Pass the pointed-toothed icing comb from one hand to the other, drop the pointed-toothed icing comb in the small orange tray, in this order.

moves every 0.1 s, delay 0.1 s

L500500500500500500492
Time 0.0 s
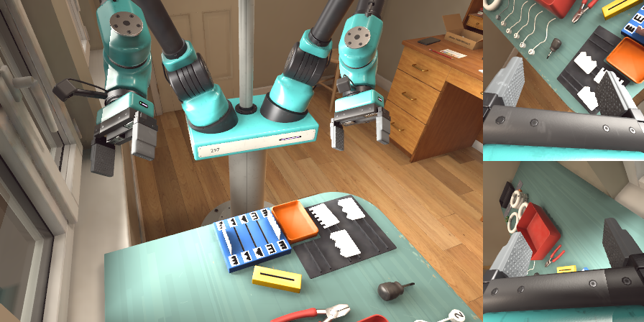C540 R452581343509546412417552519094 L566603383493562422432555549094

L494503500500498501500
L484509499501495503488
L472515497502492505500
L464520497501489506493
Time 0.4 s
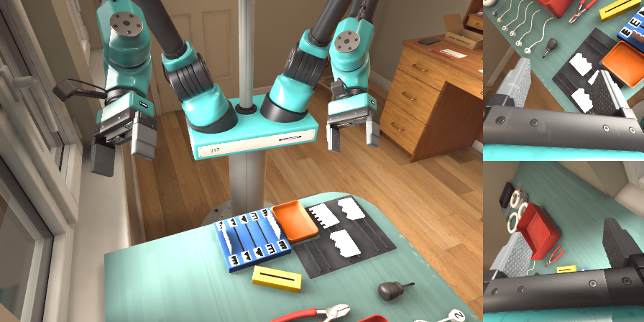C540 R452581343509546412417552519094 L562606383495562422428552546079

L457523497501488507500
L456523497500488507493
L456523496500488508500
L457523496500488508492
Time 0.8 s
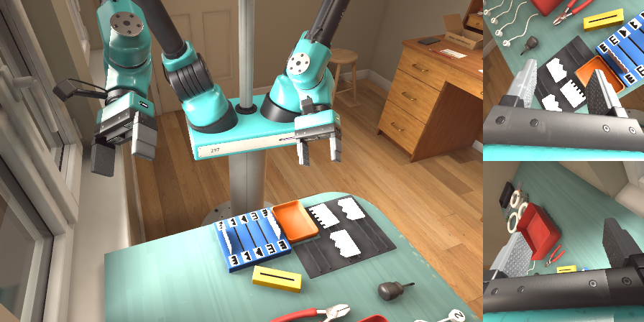C540 R452581343509546412417552519094 L544615381502563422416544533064

L456523496499487508500
L456523497499487508493
L456523497499486509500
L458522497499486509492
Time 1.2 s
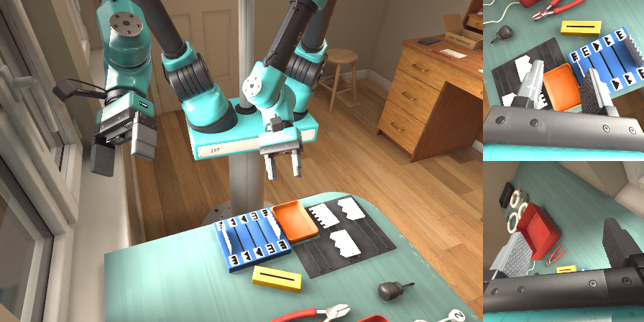C540 R452581343509546412417552519094 L525626379510563423407533515049

L458522497498487509500
L459522497498486509493
L460521497498486510500
L463520497498486510500
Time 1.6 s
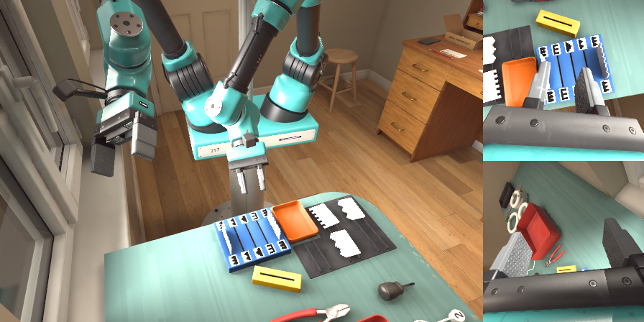C540 R452581343509546412417552519094 L506635377518563424402520493034

L464519498498486509500
L466518498498487509500
L471515498498488509500
L478512498498491507500
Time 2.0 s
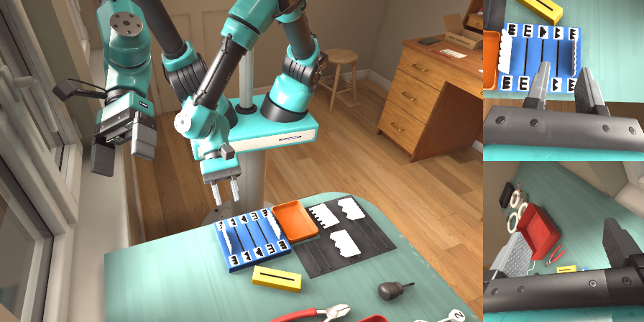C540 R452581343509546412417552519094 L491643376525563427404505472034

L487507499499495504500
L495503500499498501500
hold
hold
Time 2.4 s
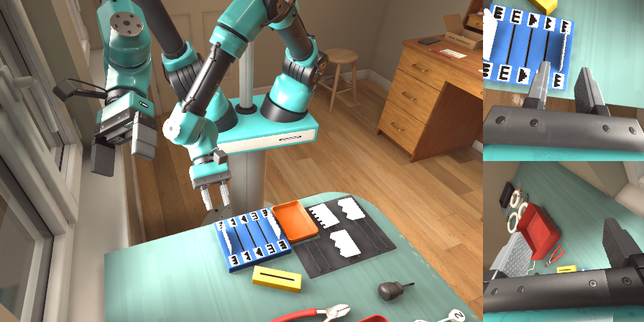C540 R452581343509546412417552519094 L486646376527563427406500465034

L501501499
L502507495
L503514491501501500500
L505520486
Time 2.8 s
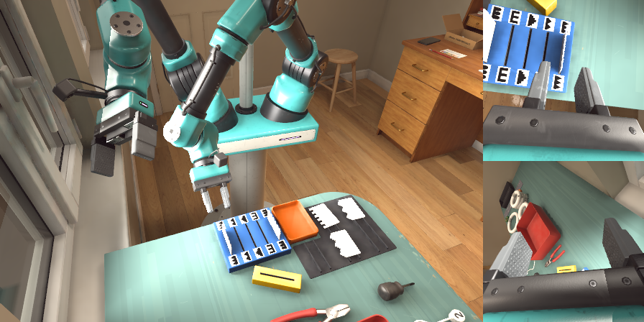C540 R452581343509546412417552519094 L487648374527563427406500465034

L507523483500501501500
L505520485
L504515488500501500488
L503509492
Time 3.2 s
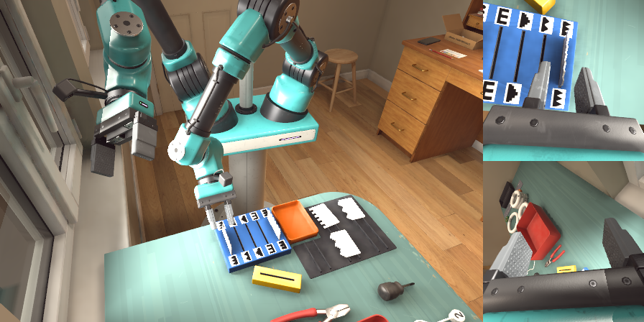C540 R452581343509546412417552519094 L489657368526563427406500466034

L502506494
hold
hold
L500500500500500500478
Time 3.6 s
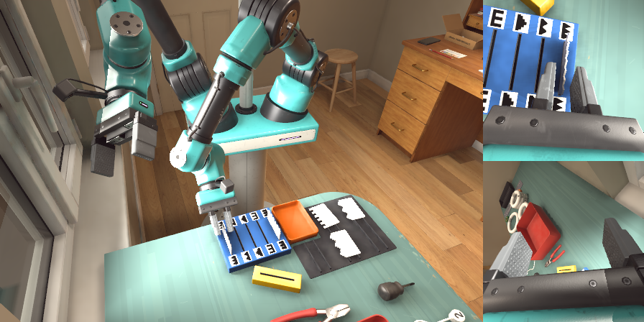C540 R452581343509546412417552519094 L490659366525563427406500467022

L500500500
hold
hold
hold
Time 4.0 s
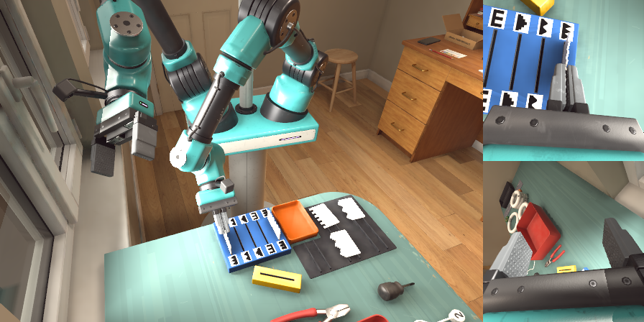C540 R452581343509546412417552519094 L490659366525563427406500467002

hold
L500495500
L500488500
L500480500
R501501500 L502474500500501499500
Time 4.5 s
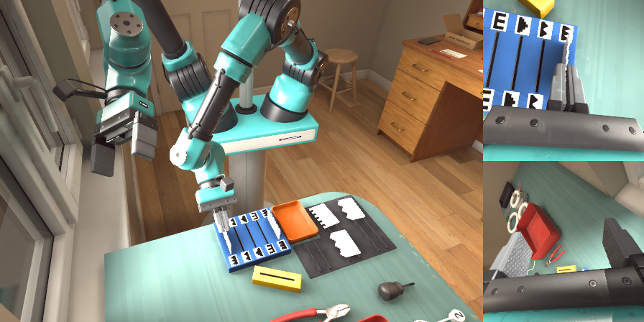C540 R452581343509546412417552519094 L490657366525563427406500467001

R506503502500497502500 L508471501501507498500
R512506505499494505500 L514473500503514498500
R518510507499492508500 L517479500504517497500
R523513508499490510500 L517486500503517496500
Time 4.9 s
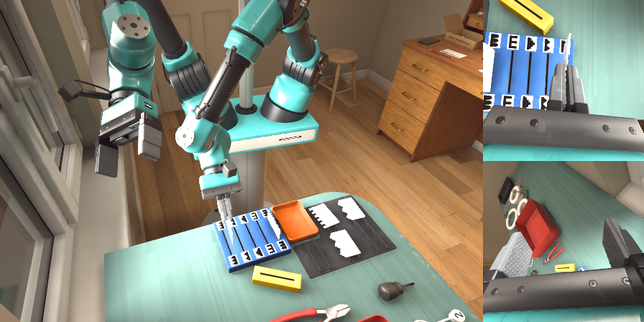C540 R455582344511546412414549514094 L493645366519564426403502477001

R524513509498488510500 L517491501503517497500
R524513509498488509500 L517492501504517497500
R523513509498488509500 L517493501504517496500
R523513509497488510500 L517495501504518496500
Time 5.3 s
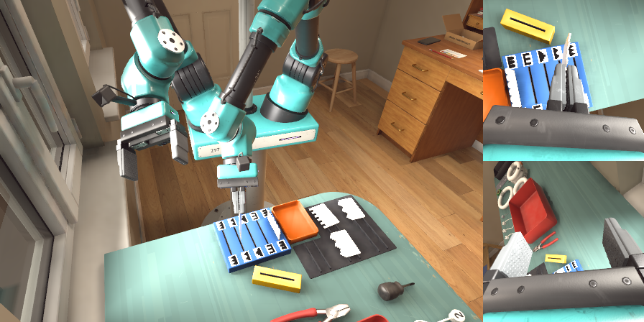C540 R465588348519546413407536498094 L501640367503568427400508503001

R522512509497487509500 L517495501504517497500
R522512509497487509500 L517496501503517497500
R522512509497487509500 L517496500503518496500
R522512508496488508500 L517497501503518497500
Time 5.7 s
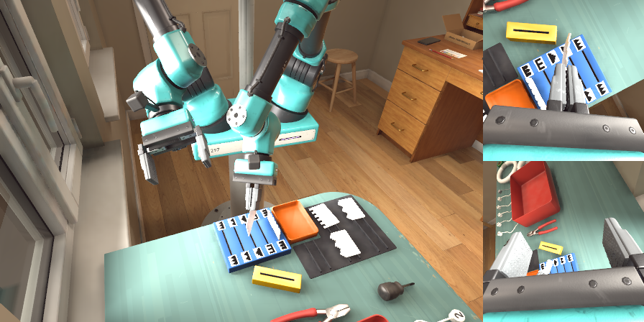C540 R474593352529545416405522479094 L508638367488572432405512530001

R522512509496487508500 L517497501502518498500
R522512509496487508500 L516497501501518498500
R522512509496487508500 L516497502500518498500
R521512508496487508500 L516498502500518498500
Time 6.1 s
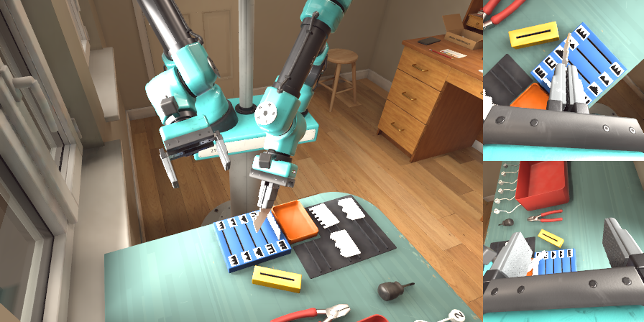C540 R484598356540545420409509460094 L515636368473575439418515555001

R520512509496487508500 L516498501499517499500
R520512509497487507500 L516498501498517499500
R522512509497487507500 L516497501496518500500
R521512509496487507500 L515496500496518502500
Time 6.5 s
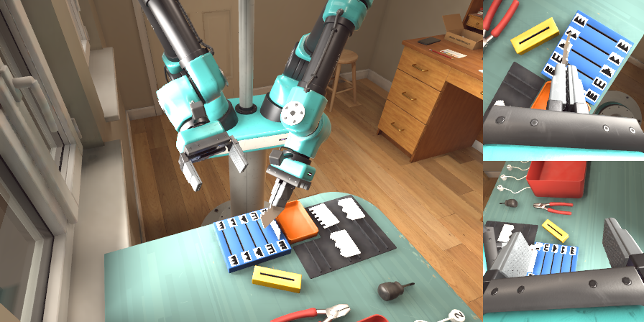C540 R493604360550545426418496443094 L522635369460575447435518574001

R521511509496487507500 L515496501496518502500
R521512509496486507489 L516497502495517502500
R521512509496486507500 L516497501494517502500
R520512509497486507479 L515497501494517502500
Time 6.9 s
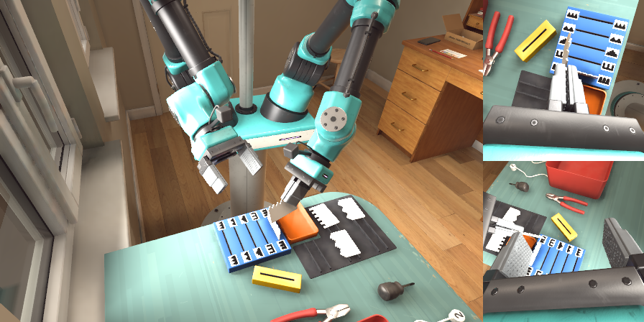C540 R502609364559547434433483428094 L529634369445570455457522587001

R521512509497486507500 L515496501494517502500
R521512509496487507486 L514496501494516502500
R521513510496487507500 L515497501494516502500
R520512510497486506486 L515497502493517502500
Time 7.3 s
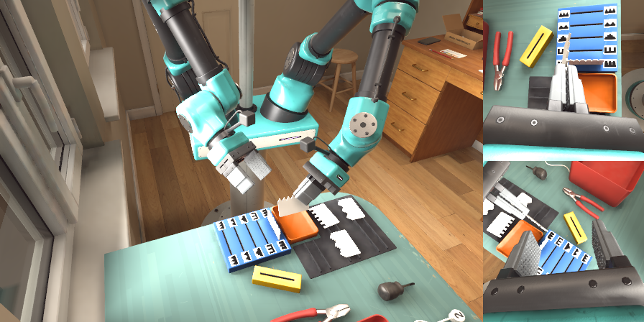C540 R511614368566550444451473417064 L536632370433564464479530593001

R520512509497486506500 L515497502493517502500
R520512509496486507487 L515497501494516502500
R521513510496486507500 L512498501495513502500
R520512509496487506500 L508499501496510501500
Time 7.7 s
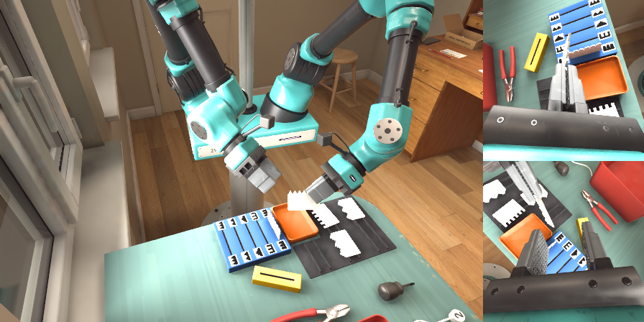C540 R520620372571555456472464411041 L542631371423559476501539592001

R516510507497490505500 L504499501
R511507505498492503500
R506503503
hold
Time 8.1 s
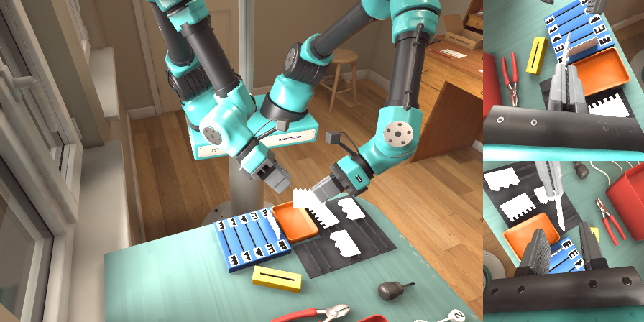C540 R527624375573558465490458410040 L545630371421558481509542590001

R500500501500500500500
R499500500
R501501499
R508505497
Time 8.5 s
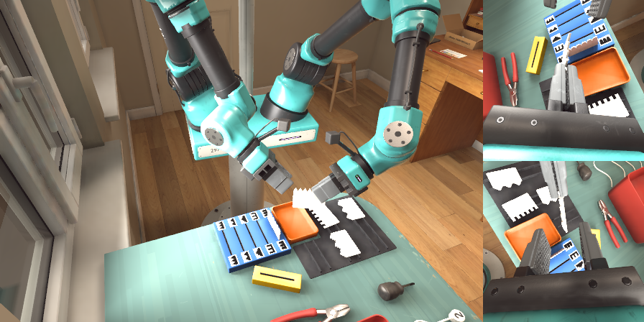C540 R528624376574558465491458410040 L545630371421558481509542590001

R515510495499499500500
R517512493
R516511493500500500482
R512509495500500500500
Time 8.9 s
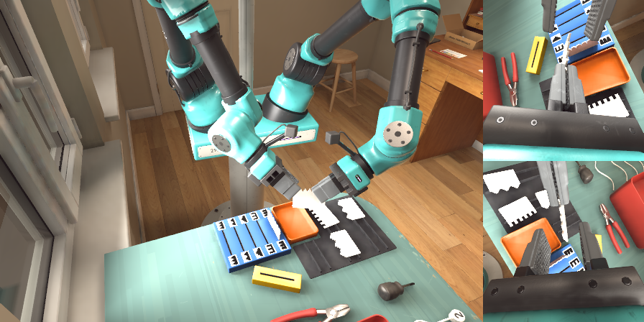C540 R533628374574558465492457410040 L545630371421558481509542590001

R507506496
R504503498
hold
R500500500
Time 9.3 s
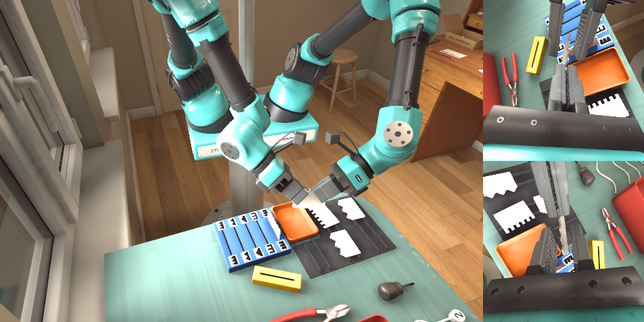C540 R537631372574558465492457410022 L545630371421558481509542590001

R499500500500500500478
hold
hold
hold
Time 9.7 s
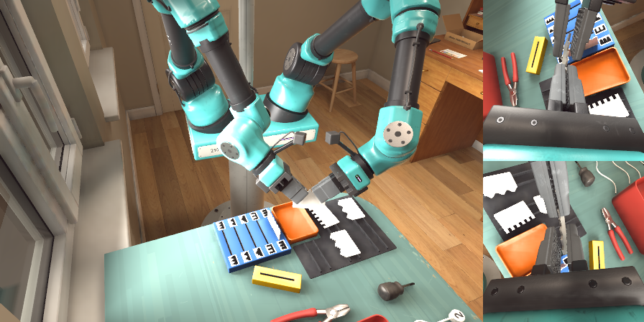C540 R536631372574558465492457410007 L545630371421558481509542590001

hold
hold
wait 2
L500500500500501500514
hold
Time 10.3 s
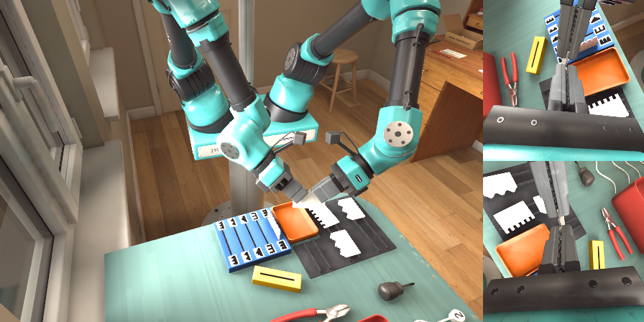C540 R536631372574558465491457410002 L545630371421558481509542590001

L500500500500500500500
hold
L505496501500500500514
L514490503
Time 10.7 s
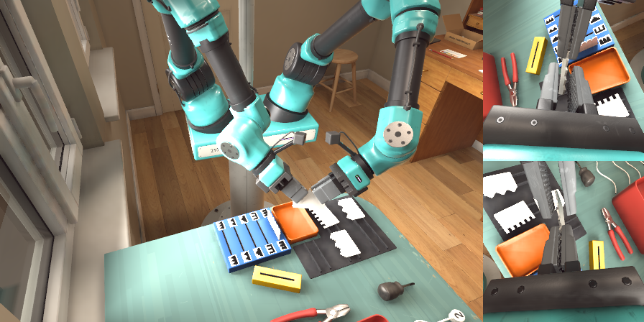C540 R536631372574558465492457410002 L545630371421558481509542590020

R500502501500502500500 L525484506500500500520
R501504503501506499500 L533480510
R501507506501511498500 L539481514500500500521
R501511509501515499500 L541488518
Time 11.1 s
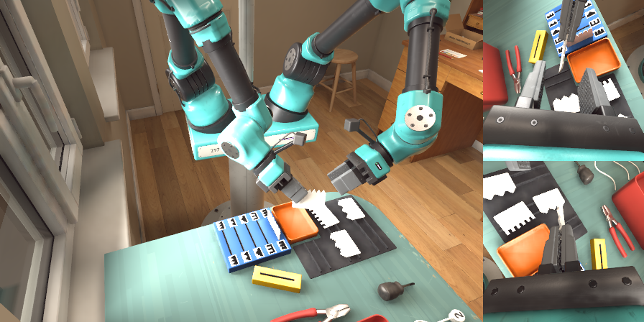C540 R537632373572557461485458410002 L557623375421558481509542590049

R501513510502518499500 L541494521500500500522
R501513510502519499500 L540497523
R500513510501519500500 L537499522500500500526
R500513509501519500500 L533500520
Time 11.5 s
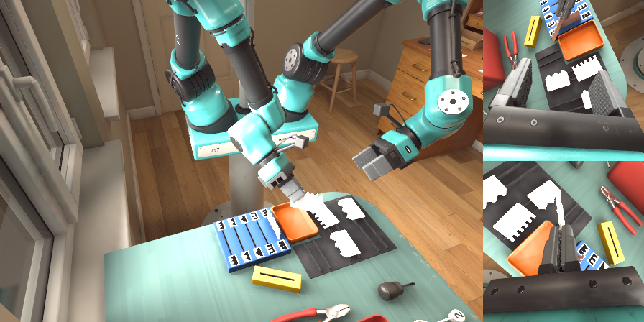C540 R537637377561557445462461416002 L574620384421558481509543590079

R500514508501519500500 L526500517
R500513508501518500500 L519500512
R500513507501518500500 L512501507
R499514506501519500500
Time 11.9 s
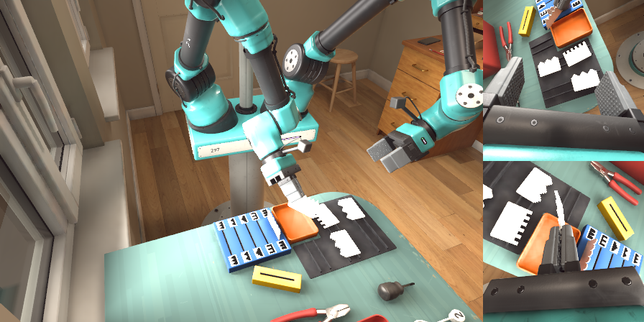C540 R536643381544558431440462430002 L585620391421558481509543590094

R498514506501519500500 L501500500
R498514505500519500500
R498514504501519501500
R498515503501519501500 L500500500
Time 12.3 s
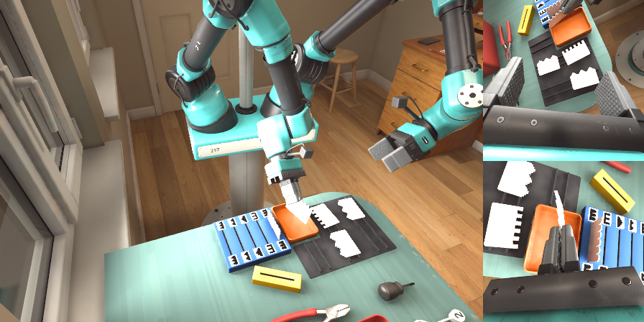C540 R535649383522558422423462449002 L585620391421558481509542590094

R498513501501516500500
R499511500501513500500
R499506500500508500500
R500503500
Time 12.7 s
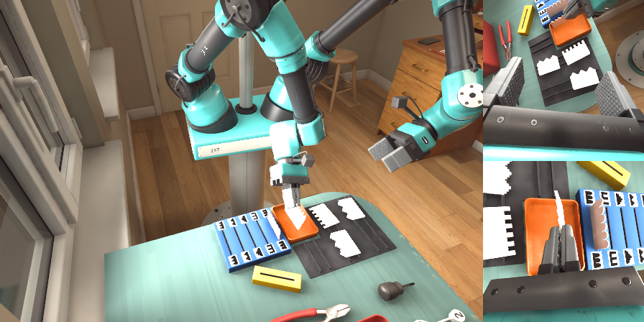C540 R535654384504560420413462467002 L585620391421558481509542590094

hold
hold
hold
R498506500
R497511500501501500500
